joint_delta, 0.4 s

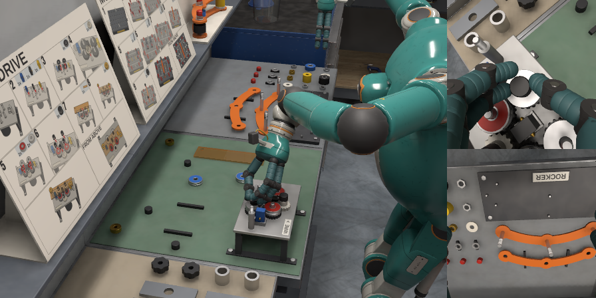R joints 81 92 -38 126 -64 105 150, 321 -296 253, 0 0 -100, -1 100 0, 126, tips 0 -75 146, 12 74 147, -12 74 147. L joints 87 87 -82 132 -120 102 19, 403 419 124, 26 61 -75, 74 -62 -25, 12, tips 0 15 146, 12 -11 145, -12 -16 147. Torso joints 474. Base. Camera 216 1522 919, 20 -83 -52, -97 -23 0

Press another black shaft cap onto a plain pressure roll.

L500500500500500500500510t500505499i500493500m500494499 B500500500
